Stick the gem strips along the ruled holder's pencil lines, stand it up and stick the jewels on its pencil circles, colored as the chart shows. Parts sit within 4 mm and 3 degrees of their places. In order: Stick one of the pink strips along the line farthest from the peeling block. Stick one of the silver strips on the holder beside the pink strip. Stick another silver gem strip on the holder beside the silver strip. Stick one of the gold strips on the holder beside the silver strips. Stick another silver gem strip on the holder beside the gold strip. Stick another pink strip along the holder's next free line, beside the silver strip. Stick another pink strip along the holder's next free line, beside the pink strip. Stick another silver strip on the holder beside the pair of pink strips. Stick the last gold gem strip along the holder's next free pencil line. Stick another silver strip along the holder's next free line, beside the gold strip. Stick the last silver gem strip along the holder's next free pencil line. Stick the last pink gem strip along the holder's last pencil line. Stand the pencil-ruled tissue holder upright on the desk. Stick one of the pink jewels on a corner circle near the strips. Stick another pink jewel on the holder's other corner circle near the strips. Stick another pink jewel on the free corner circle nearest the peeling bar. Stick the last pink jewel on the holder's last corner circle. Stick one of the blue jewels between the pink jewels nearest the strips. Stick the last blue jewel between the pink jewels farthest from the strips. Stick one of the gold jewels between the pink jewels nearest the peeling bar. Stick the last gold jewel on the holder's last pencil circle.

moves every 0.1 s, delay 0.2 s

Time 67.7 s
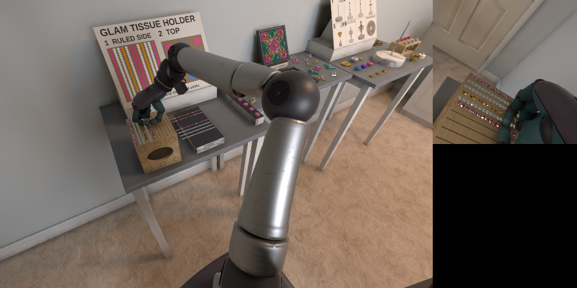C545 R446610383490599496407490464000t518538606i519555608m506543570r490540563l479539557e534552332

R499501499500498500500
R498502498500496500500
R497503498
R498503498500497500500
R499503498
hold
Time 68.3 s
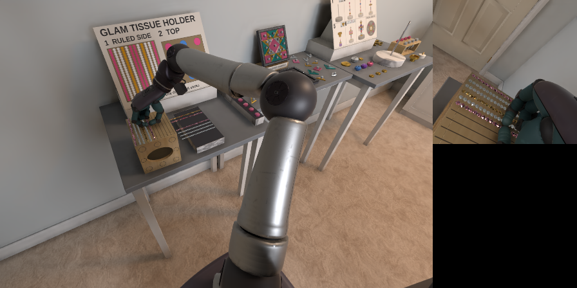C545 R445611382490599496409489461000t518538606i519555608m506543570r490540563l479539557e533553334

hold
hold
hold
hold
Rt500501500
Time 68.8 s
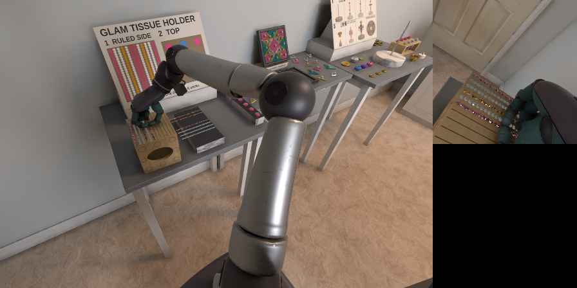C545 R445611382490599496409489460000t518538606i519555608m506543570r490540563l479539557e533554334

Rt500501500i500499500
Rt500498500i500502500
hold
hold
Rt500501500
